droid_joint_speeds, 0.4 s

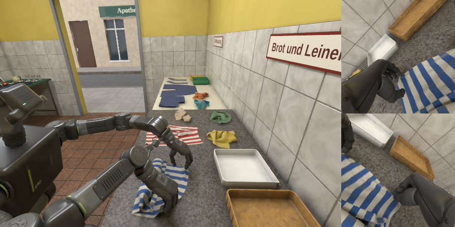R joints 116 29 -98 90 -113 80 -101, 624 -123 59, 0 0 -100, 97 -26 0, 0, tips 15 42 125, 22 50 126, 3 49 125, -13 47 122, -28 49 110. L joints 99 21 -73 70 63 -73 33, 686 77 52, 0 0 -100, -97 26 0, 40, tips 13 -19 123, 23 -74 127, 4 -73 126, -13 -73 122, -28 -72 110. Torso joints 170. Base. Camera 635 -550 604, 2 91 -41, 100 -3 -3

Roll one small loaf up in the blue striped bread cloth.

[0.00, 0.00, 0.00, 0.00, 0.00, 0.00, 0.00, 1.00, 0.000, 0.000, 0.000, 0.000, 0.000, 0.000, 0.000, 0.000, 0.000, 0.000, 0.000, 0.000, 0.000, 0.000, 0.000, -0.01, -0.04, -0.01, -0.02, -0.02, 0.01, 0.02, 0.58, 0.000, 0.000, 0.000, 0.000, 0.000, 0.000, 0.000, 0.003, -0.001, 0.000, 0.000, 0.000, 0.000, 0.000, 0.000, 0.000, 0.000, 0.000, 0.000]
